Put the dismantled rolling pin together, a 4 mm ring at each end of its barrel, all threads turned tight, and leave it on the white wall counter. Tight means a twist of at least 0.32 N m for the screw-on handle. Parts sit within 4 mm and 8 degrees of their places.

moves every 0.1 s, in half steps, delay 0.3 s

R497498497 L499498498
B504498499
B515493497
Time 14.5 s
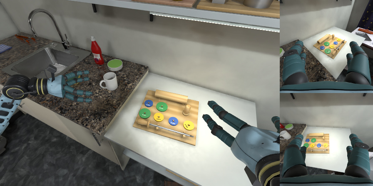C548 R559570292524545586595506471111t519434631i519566631m481566631r481434631e556608202 L447598349590530532534501406112t519566631i519434631m481434631r481566631e346629300

R501500502 L500500500 B530486495
B541481493
B546478493
B544479493
B536483494
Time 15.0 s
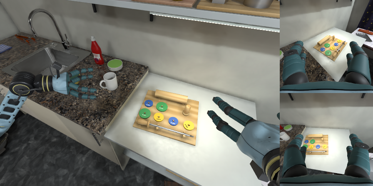C548 R564569295525544586595505470111t519434631i519566631m481566631r481434631e560608206 L453597354590529532533501406112t519566631i519434631m481434631r481566631e352629306

B522490496
hold
hold
hold
hold
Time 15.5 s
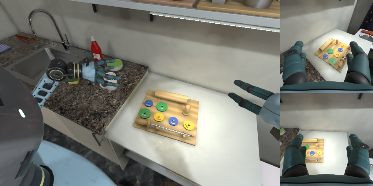C548 R583571310526545585595506468111t519434631i519566631m481566631r481434631e575608219 L472598370591530529531501405112t519566631i519434631m481434631r481566631e368629324

hold
hold
hold
hold
hold
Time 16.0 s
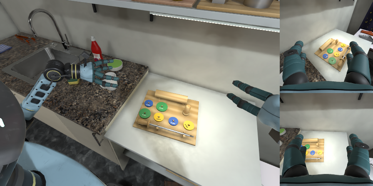C548 R581570309526545585595506468111t519434631i519566631m481566631r481434631e575608219 L471598370591530529531501405112t519566631i519434631m481434631r481566631e368629324

hold
hold
hold
R497502500499500501500t500509500i500491500m500491500r500509500 L503502494501500504500t500490500i500510500m500510500r500490500
R496504501496500501500t500512500i500488500m500488500r500512500 L508508488505498509500t500488500i500512500m500512500r500488500
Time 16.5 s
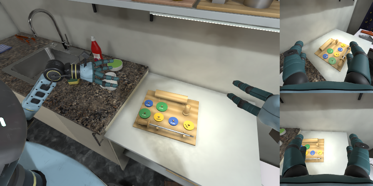C548 R581570308526545585595506468111t519434631i519566631m481566631r481434631e575608219 L471598369591530530531501405112t519566631i519434631m481434631r481566631e368629324

R496512504493500501500t500511500i500489500m500489500r500511500 L521518478509498519500t500489500i500512500m500512500r500488500
R495518507489500502500t500511499i500490499m500490499r500510499 L534530469513498532500t500489500i500511500m500511500r500489500
R494528511483500505500t500511500i500489500m500489500r500511500 L548542461517498545500t500489500i500511500m500511500r500489500
R492534515479500506500t500511500i500489500m500489500r500511500 L557554453520500555500t500489500i500511500m500511500r500489500
R492538518476498506500t500512500i500488500m500488500r500512500 L559566449522500562500t500489500i500511500m500511500r500489500
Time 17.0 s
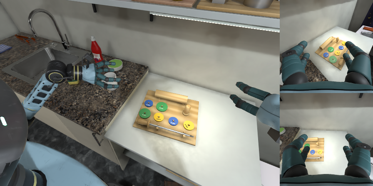C548 R581571309526548584594505468092t519446631i519555632m481555632r481445632e575607219 L473600367588535531531506405092t519554631i519445631m481445631r481554631e369628325

R492540518476498506500t500505500i500489500m500489500r500511500 L559574446523504566500t500489500i500511500m500511500r500489500
R491540519476498506500t500505500i500496500m500496500r500504500 L556584448520506569500t500489500i500511500m500511500r500489500e610478545
R489540518474500507500t500503500i500496500m500496500r500504500 L553592451517508569500t500495500i500511500m500511500r500489500e616482534
R489540518474500507500t500508499i500490499m500490499r500510499 L552596450514510569500t500495500i500505500m500505500r500495500e613470529
R489540518474500507500t500501500i500498500m500498500r500502500 L550598451510512570500i500505500m500505500r500495500e608446531
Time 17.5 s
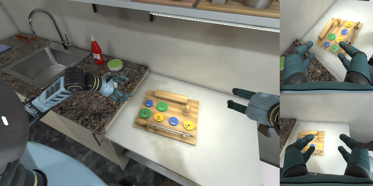C548 R579580313523562575594504468062t519461631i519539631m481539631r481461631e577601220 L486614357567564539522533408060t519537631i519461631m481461631r481539631e383623336

R491540519476498506500t500508499i500488498m500488498r500512498 L549600452507514570500t500492498i500510498m500510498r500490498e608426528
R489542521476498506500t500497500i500503500m500503500r500497500 L544600456503514568500t500499499i500502499m500502499r500498499e612420519
R491540519476498506500t500498500 L538596465502514561500e606436503
R489538518477500508500 L534590474498512551500t500502501
R489532515479500506500 L525576485497510538500
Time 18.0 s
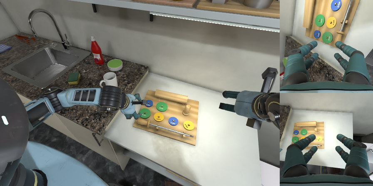C548 R578589317519577561594503467048t519467631i519531631m481531631r481469631e579591221 L497637347530586542493546412040t519528631i519472631m481472631r481528631e408614344

R490526512483500505500 L516562491496508525500
R493516510489498502500 L507542496498506513500
R494510505494498503500 L503526500500502506500
R496504501 L500512503
hold
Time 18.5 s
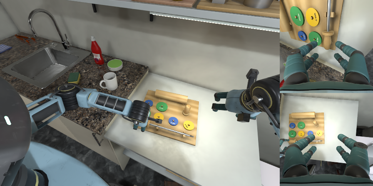C548 R576598321515587548594502467056t519464631i519536631m481536631r481464631e580580225 L503655343503591540472539413044t519530631i519470630m481470630r481530630e427607342

R497500497500500500500
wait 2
R497498500
hold
L494498497
hold
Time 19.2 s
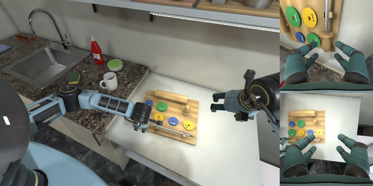C548 R576599321514588546595502468056t519464631i519536631m481536631r481464631e580579226 L504657344502591540471539413044t519530631i519470630m481470630r481530630e429607341

hold
hold
L499506501
L497514506
L498528513
L498538518499500499500
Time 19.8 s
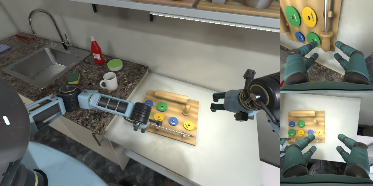C548 R576599322514588546595502468056t519464631i519536631m481536631r481464631e580579226 L503657343502591540471539413044t519530631i519470630m481470630r481530630e428607341

L499542520
L498538515
L497528511
L498518507
hold
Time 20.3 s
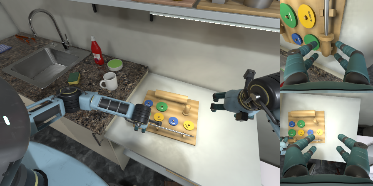C548 R576599322514588546595502468056t519464631i519536631m481536631r481464631e580579226 L503664347502592540471539412044t519530631i519470630m481470630r481530630e428609341

hold
hold
Lt500494500i500505501m500505501r500495501
Lt500488500i500511501m500511501r500489501
Lt500488500i500511501m500511501r500489501
Lt500487500i500512500m500512500r500488500
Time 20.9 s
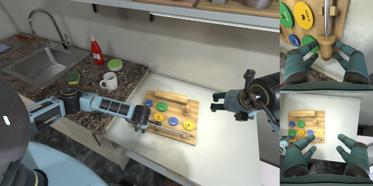C548 R576599322514588546595502468056t519464631i519536631m481536631r481464631e580579226 L504668348502592540471539412043t519530631i519470630m481470630r481530631e427611340

Lt500494500i500506500m500505500r500494500
Lt500498499i500502499m500503499r500497499
Lt500487494i500520491m500523491r500480491
Lt500476487i500537479m500539478r500463479
Lt500468481i500546467m500548466r500454467
L496494498
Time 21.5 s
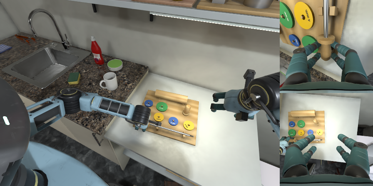C548 R576599322514588546595502468056t519464631i519536631m481536631r481464631e580579226 L504668348502592540471539413021t519517632i519480632m481478632r481520632e427611340

L496490498
Lt500470482
hold
Re497488497
L499496499
R497502497 L499486499
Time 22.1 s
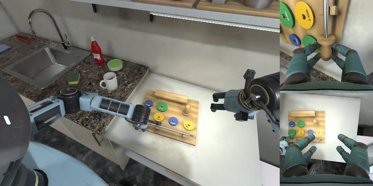C548 R576599322514588546595502468056t519464631i519536631m481536631r481464631e580579226 L503667348502592540471539413017t519515630i519482631m481480631r481518631e427610340

R494512497501500499500 L497470497501502499500
R494530497504500499500 L496450501504502496500
R493550498507500496500 L491434508506502495500
R490574498512500495500e499598490 L485426522509504492500e475474517
R489596500514500495500e489628488 L474424537512506492500e462474521
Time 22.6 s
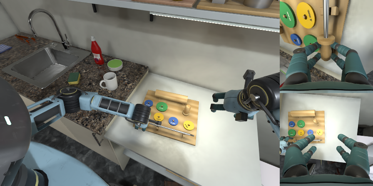C548 R576600322514587546595502468056t519464631i519536631m481536631r481464631e579578225 L503665348502592540471539413017t519515630i519482631m481480631r481518631e427609341

R486612502517500495500e474648481 L464428558516506491500
R484622501519500494500e457638469 L453436576517506489500
R481620503516500494500 L445444591517508489500
R474614507512500495500 L439450597516508488500
R462598521503500497500 L438452601516508488500
